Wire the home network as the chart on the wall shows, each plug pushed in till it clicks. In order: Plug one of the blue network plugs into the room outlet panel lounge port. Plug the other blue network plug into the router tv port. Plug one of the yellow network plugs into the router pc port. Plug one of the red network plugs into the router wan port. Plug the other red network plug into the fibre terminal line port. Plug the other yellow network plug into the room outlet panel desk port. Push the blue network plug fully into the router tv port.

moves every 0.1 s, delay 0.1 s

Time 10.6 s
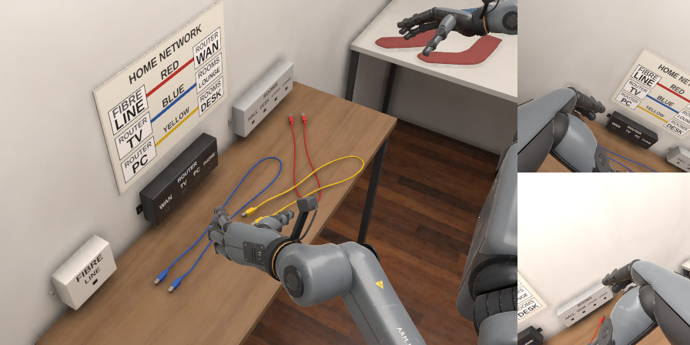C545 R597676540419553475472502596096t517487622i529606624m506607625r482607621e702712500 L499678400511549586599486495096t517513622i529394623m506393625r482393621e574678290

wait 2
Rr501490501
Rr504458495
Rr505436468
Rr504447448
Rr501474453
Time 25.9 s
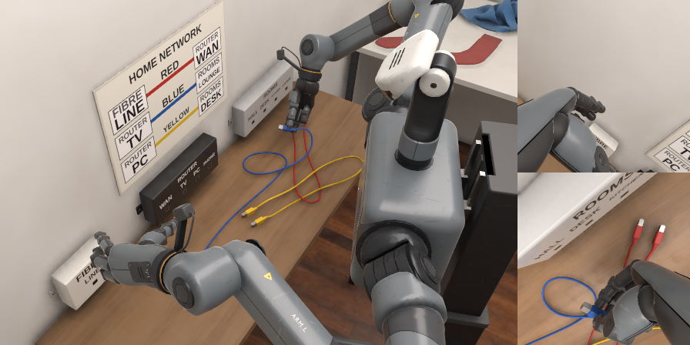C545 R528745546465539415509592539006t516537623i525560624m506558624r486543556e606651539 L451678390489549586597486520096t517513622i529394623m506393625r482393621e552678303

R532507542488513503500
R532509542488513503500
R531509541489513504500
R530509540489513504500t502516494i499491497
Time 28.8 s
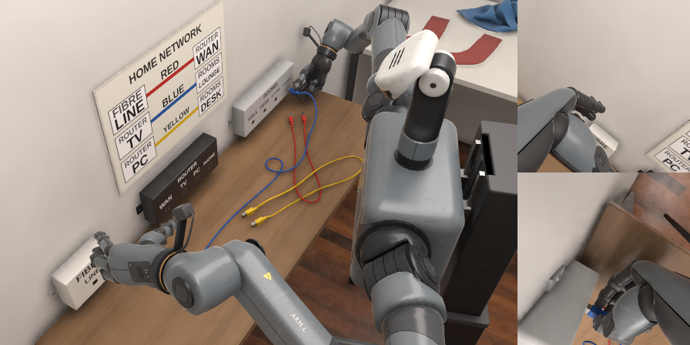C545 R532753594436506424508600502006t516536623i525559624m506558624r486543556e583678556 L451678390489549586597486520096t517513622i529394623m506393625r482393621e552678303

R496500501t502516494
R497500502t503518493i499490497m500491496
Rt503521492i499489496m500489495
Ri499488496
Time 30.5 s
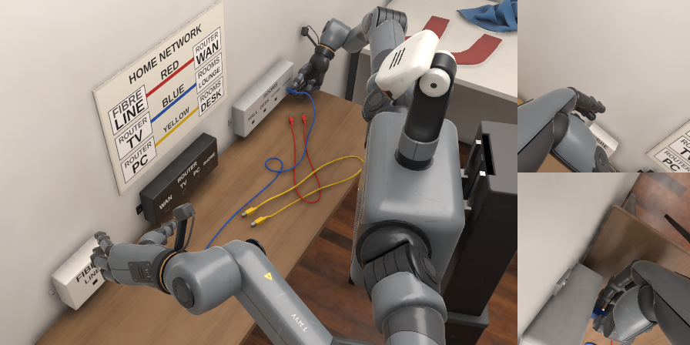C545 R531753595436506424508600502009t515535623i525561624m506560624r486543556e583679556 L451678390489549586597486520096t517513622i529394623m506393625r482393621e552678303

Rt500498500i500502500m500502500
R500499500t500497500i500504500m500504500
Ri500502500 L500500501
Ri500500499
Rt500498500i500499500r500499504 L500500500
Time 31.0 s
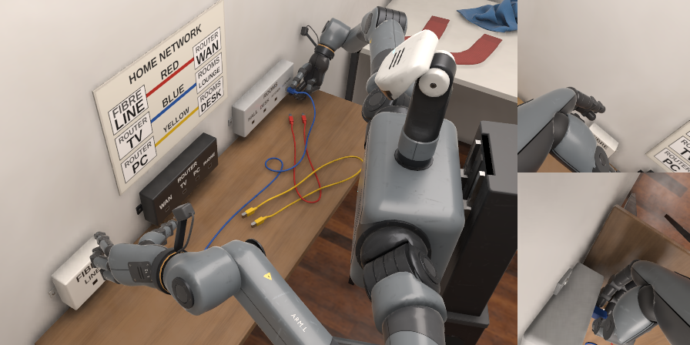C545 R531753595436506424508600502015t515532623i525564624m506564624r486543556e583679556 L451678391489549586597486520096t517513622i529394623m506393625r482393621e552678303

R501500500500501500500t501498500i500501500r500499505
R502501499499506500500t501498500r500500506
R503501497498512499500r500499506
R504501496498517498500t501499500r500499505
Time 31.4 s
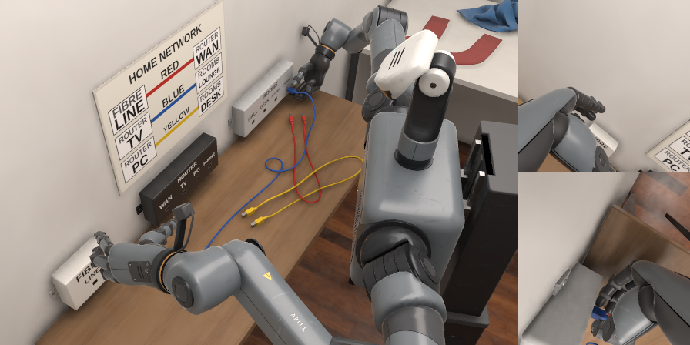C545 R531753594431506428508600500018t516530623i525564624m506564624r487542562e585676556 L451678391489549586597486520096t517513622i529394623m506393625r482393621e552678303

R504500496498518498500
R502500496497515499500r500499502
R501501497498511499500 L500500499
R500501499499506499500
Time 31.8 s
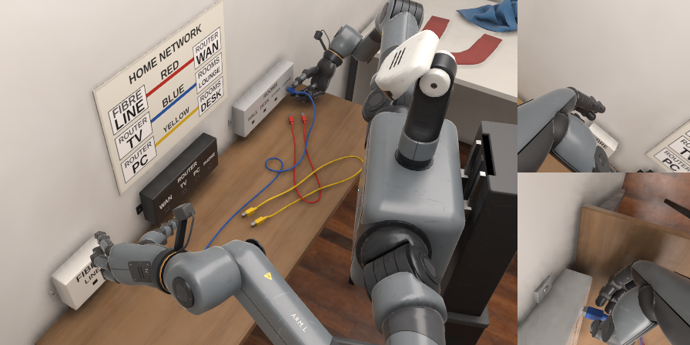C545 R532753593416505446509599494018t517529623i525564624m506564624r487540566e592669553 L451678390489549586597486520096t517513622i529394623m506393625r482393621e552678303

R500500500
hold
Rt500502500i500499500m500498500
R500500500t500504500i500496500m500496500
hold
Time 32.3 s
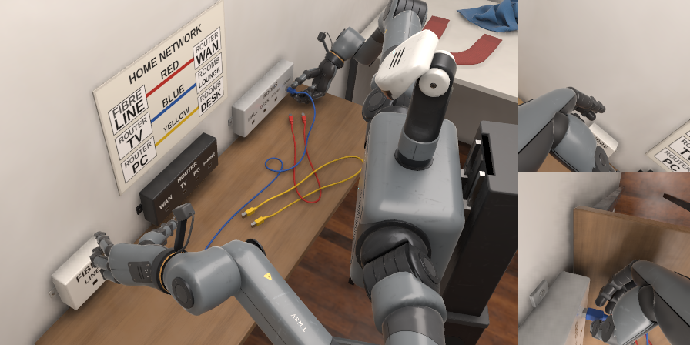C545 R532754593414505448510599494017t517530623i525564624m506563624r487540566e592669553 L451678390489549586597486520096t517513622i529394623m506393625r482393621e552678303

Rt500503500i500496500m500496500
Rt500503500i500496500m500496500
Rt500498500i500496500m500496500
Ri500496500m500495500
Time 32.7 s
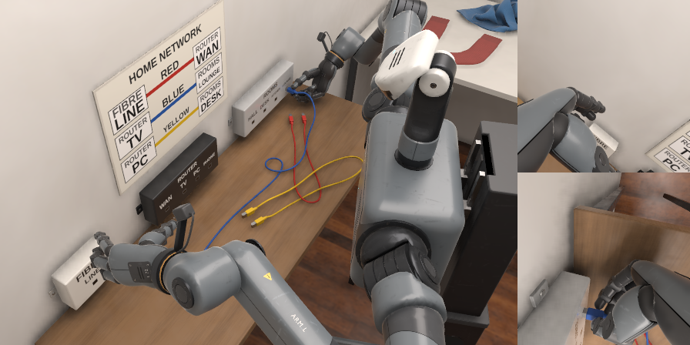C545 R532754593414505448510599494009t517533623i525559624m506559625r487540566e592669553 L451678390489549586597486520096t517513622i529394623m506393625r482393621e552678303

Rt500501500i500501500m500499500
Rt501513496i500496498m500496497r500500499
Rt503525491i499490495m500491494r500500497
Rt504531486i499485494m500486492
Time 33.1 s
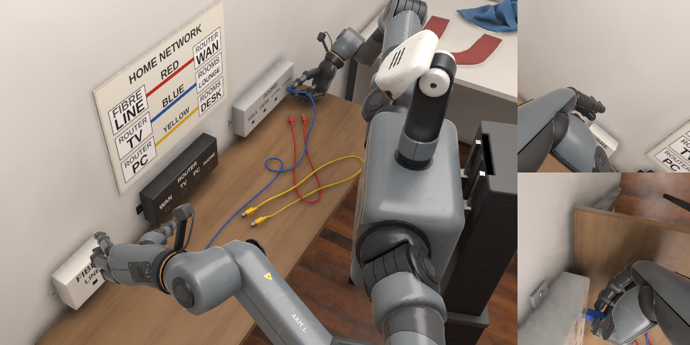C545 R532754593415505448510599494007t517534623i524557624m506557624r487540566e592669553 L451678390489549586597486520096t517513622i529394623m506393625r482393621e552678303

Rt504530487r500500497
Rr500500497
hold
Rt505530487m500486493r500500497
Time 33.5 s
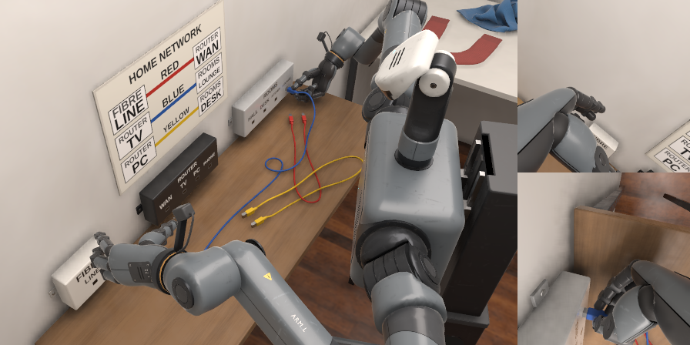C545 R532754593414505448510599494005t516535623i524557624m506557624r487540562e592669553 L451678390489549586597486520096t517513622i529394623m506393625r482393621e552678303

Rt505531486i499485494m500485493r500500497
R499500501
R497499502t505532485i499484493m500484492r500501498
R495498503
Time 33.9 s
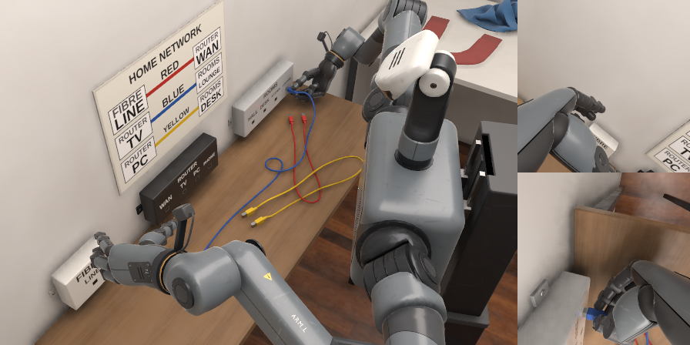C545 R532754594415505448510599494005t516536623i524557624m506557624r487540559e592669553 L451678390489549586597486520096t517513622i529394623m506393625r482393621e552678303

R493497505
R491497505i499483493r500501499
R490497504
R489497503
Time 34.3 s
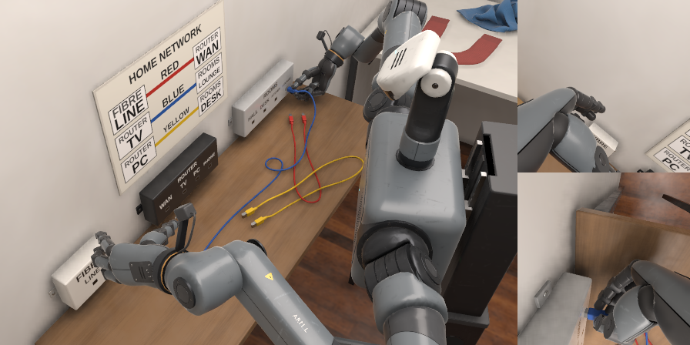C545 R532753594415506448511599493004t515536623i524557624m506557624r487542558e591669553 L452678390489549586597487520096t517513622i529394623m506393625r482393621e552678303

R488497502
R488498502
R488498502
hold
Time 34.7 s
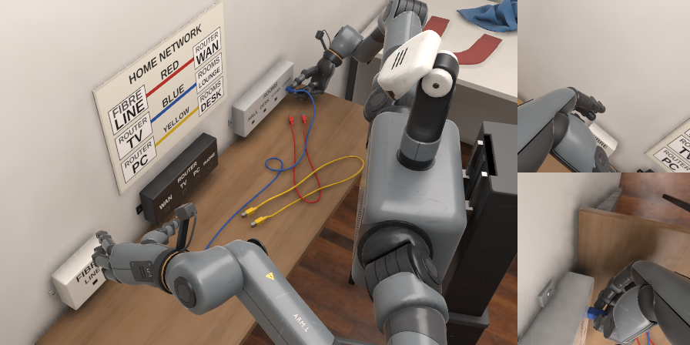C545 R530753594415506448511599493004t515537622i524558624m506557624r487542557e591669553 L452678391489549586597487520096t517513622i529394623m506393625r482393621e552678303

R492497503
hold
R493498503
hold
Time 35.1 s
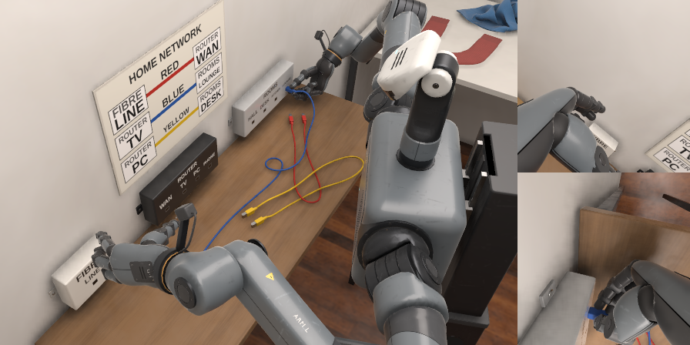C545 R530753594415506448511599493004t515537622i524558624m506557625r487542557e591670553 L452678390489549586597487520096t517513622i529394623m506393625r482393621e552678303

hold
R494498502
R496499501
R498500500
R500501499
R502501498 L499500501
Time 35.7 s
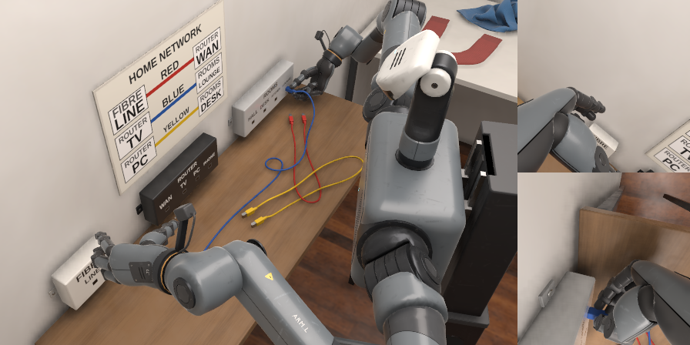C545 R530753594415505448510599494004t515536623i524558624m506557625r487542557e591669553 L451678390489549586597486521096t517513622i529394623m506393625r482393621e553678303

R503501498 L499500501
R503501498
R503501499500500500500 L500500500
hold
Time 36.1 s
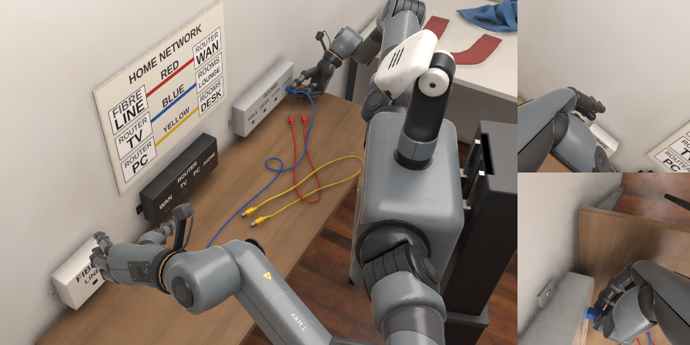C545 R531753594414505449509599494005t516536623i524557624m506557625r487542557e591669553 L451678391489549586597486521096t517513622i529394623m506393625r482393621e552678303

hold
R501500499
R500500500t505531486m500483491r500501499
R500500500500500500500t504522491i499489495m500489494r500500501
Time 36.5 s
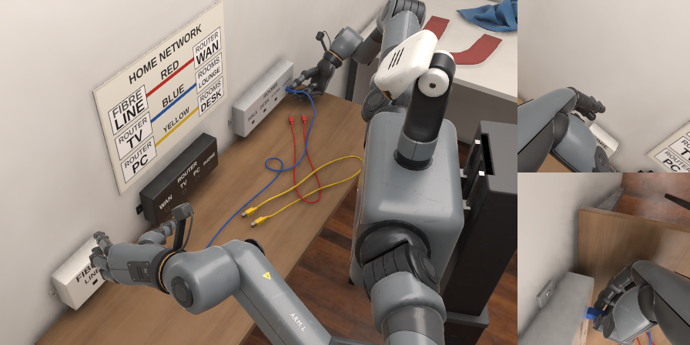C545 R531753594414505449509599494005t516536623i524557624m506557625r487542557e591669553 L451678391489549586597486521096t517513622i529394623m506393625r482393621e552678303

R500500500t502505498i500501499m500501498r500499505
R500500500t501492501i501509500m500510500r500498510
R499500500t501490500i501510500m500511500 L501500499
Rt500489501i501510501m500510501 L501500499
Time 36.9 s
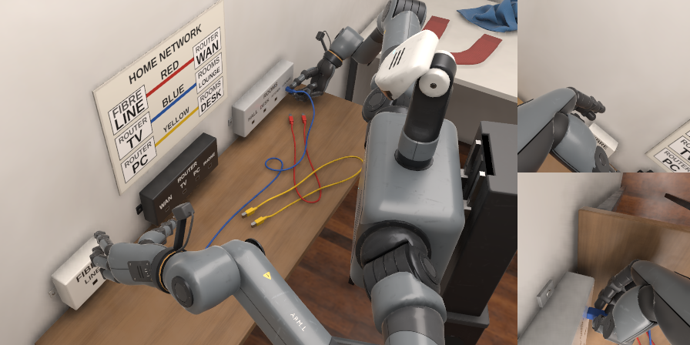C545 R531753594414505449509599494013t517533623i525562624m506562624r487541564e592669553 L451678391489549586597486520096t517513622i529394623m506393625r482393621e552678303

R499500500t500494500i500504500m500504500
Rt500498500
R500500500t500501500i500499500m500499500
R505499502
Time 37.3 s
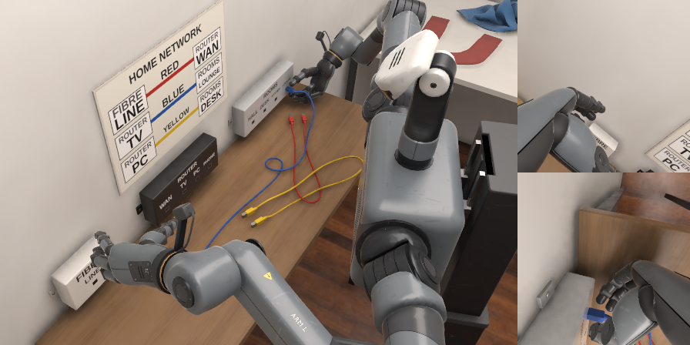C545 R530753594414505449509599494027t517525623i525568624m506568624r487541567e591669553 L451678391489549586597486520096t517513622i529394623m506393625r482393621e552678303

R510499504
R515498505
R518497505
R522492502
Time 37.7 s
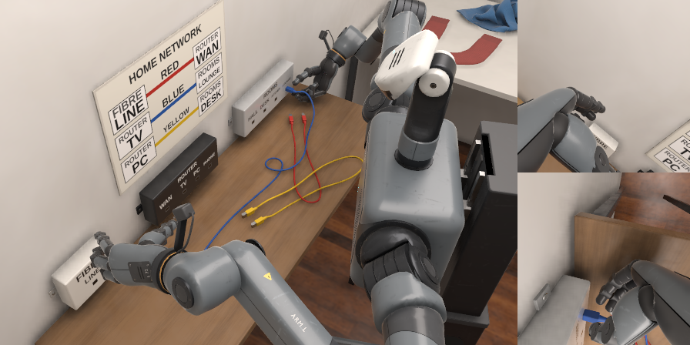C545 R535753596414505449509599494025t517526623i525568625m506568624r487541567e592669553 L451678391489549586597486520096t517513622i529394623m506393625r482393621e552678303

R525486498
R527483494
R526482492
R520485493
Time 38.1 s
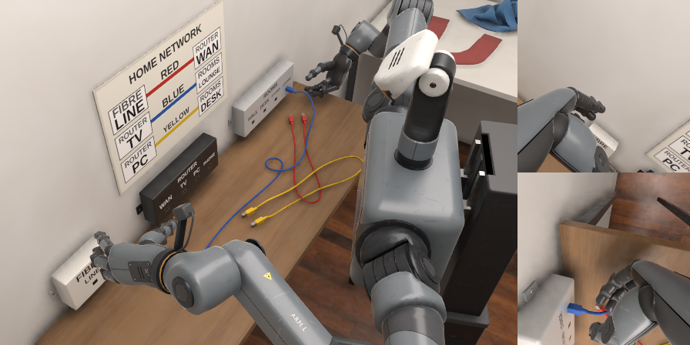C545 R546747595414505449509599494025t517526623i525568625m506568624r487541567e597663549 L451678391489549586597486520096t517513622i529394623m506393625r482393621e552678303

R513490496
R506496498
hold
hold
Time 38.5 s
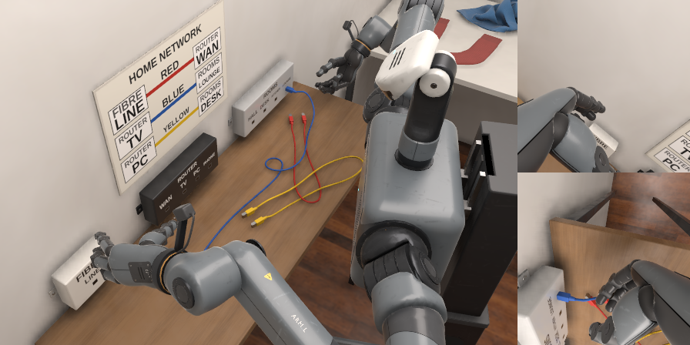C545 R551743593414505449509599494025t517526623i525568625m506568624r487541567e599661548 L451678391489549586597486520096t517513622i529394623m506393625r482393621e552678303

hold
R495493491502497498500
R489485481504493496500e514485487
R483478472506490495500
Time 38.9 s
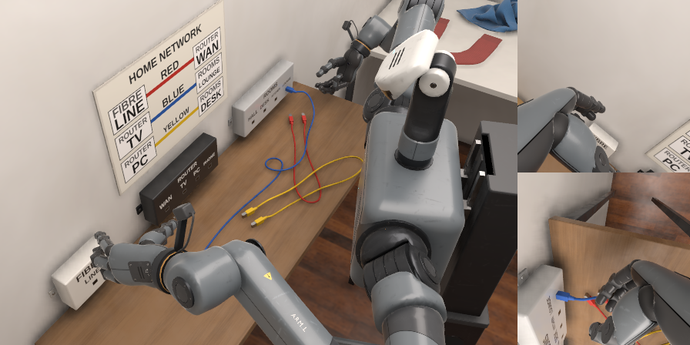C545 R549742590416508446512599496025t517526623i525568625m506568624r487541567e602657545 L451678391489549586597486520096t517513622i529394623m506393625r482393621e552678303

R480474466507488494500
R479472463508487494500
R478471462509487494500
R478471462509486495500
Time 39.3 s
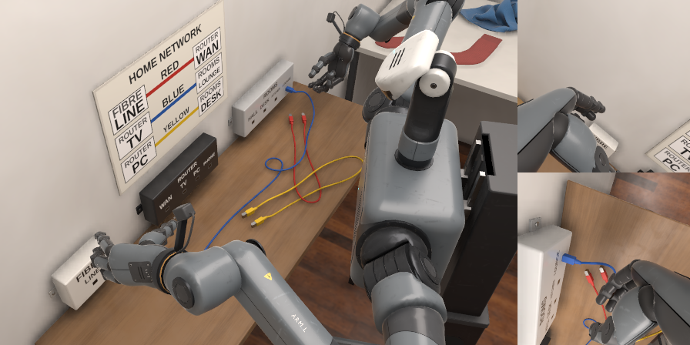C545 R541731575428521434520598510025t517526623i525568625m506568624r487541567e608647535 L451678390489549586597486520096t517513622i529394623m506393625r482393621e552678303

R478472462509486495500
R477473462509487496500
R477475462509487497500e516503490
R477481461509486497500e521516498
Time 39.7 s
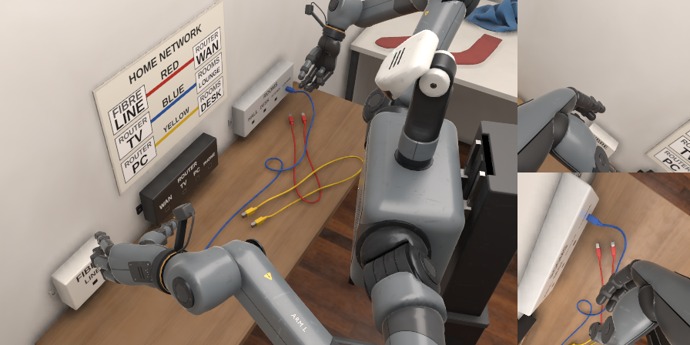C545 R532720558443536426523593528025t517526623i525568625m506568624r487541567e612643528 L451678390489549586597486520096t517513622i529394623m506393625r482393621e552678303

R477486461510486497500e512514502
R476493459511486497500
R475497457511485498500
R474500455511485499500
